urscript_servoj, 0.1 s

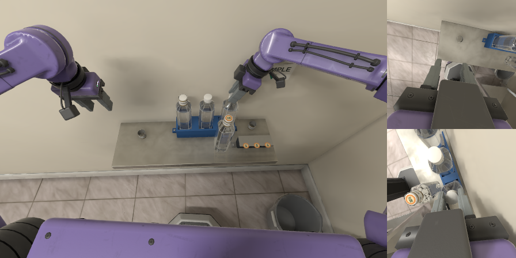R joints 110 39 64 91 -40 -73 -22, 556 -117 231, 3 34 -94, 99 -10 0, 29. L joints 118 78 77 127 -51 -110 89, 432 294 302, 21 1 -98, 9 -100 0, 44. Torso joints 784. Base. Head 3 59. Camera 118 3 705, 52 3 -85, 5 -100 0
servoj([1.9259, 0.6744, 1.1178, 1.5808, -0.6963, -1.2764, -0.3823]) # right
rq_move(177) # right
servoj([2.0520, 1.3600, 1.3413, 2.2160, -0.8906, -1.9214, 1.5551]) # left
rq_move(134) # left
set_torso([0.784])
set_base([0.000, 0.000, 0.0000])
set_head([0.0507, 1.0211])

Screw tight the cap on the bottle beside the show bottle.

servoj([2.0252, 0.6795, 1.0116, 1.6849, -0.8156, -1.1190, -0.0327]) # right
rq_move(255) # right
set_base([0.000, 0.000, 0.0004])
set_head([0.0492, 1.0209])
